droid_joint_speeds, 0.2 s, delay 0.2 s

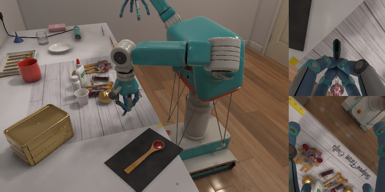R joints 155 69 -91 102 141 -104 -21, 352 -180 270, 0 0 -100, 0 100 0, 126, tips 0 -73 123, 72 0 123, 0 72 123, -72 0 123. L joints 137 74 -117 91 -58 83 36, 526 327 88, 0 -1 -100, 100 4 0, 3, tips 0 8 124, 10 0 124, 0 -8 122, -8 0 121. Torso joints 167. Camera 656 960 599, -24 -78 -58, -95 30 0

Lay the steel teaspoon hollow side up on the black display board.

[-0.01, 0.01, 0.00, 0.01, 0.00, 0.01, 0.00, 0.00, 0.000, 0.000, 0.000, 0.000, 0.000, 0.000, 0.000, 0.000, 0.000, 0.000, 0.000, 0.000, -0.30, 0.15, -0.03, -0.43, -0.08, -0.02, -1.12, 1.00, 0.000, 0.000, 0.000, 0.000, 0.000, 0.000, 0.000, 0.000, 0.000, 0.000, 0.000, 0.000, 0.004]
